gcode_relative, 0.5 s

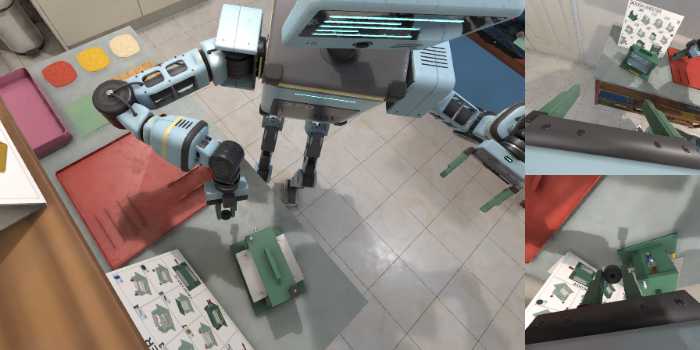R 449 -230 160, 40 2 -92, -32 94 -12, 29. L 367 368 352, 58 -52 -62, -66 -75 1, 110. Base. Camera 664 -170 947, -41 4 -91, -10 99 9

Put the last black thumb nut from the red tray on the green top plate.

T1 G91 G1 X56.8 Y75.0 Z28.0 A-1.8 B19.6 C18.2 S0.0
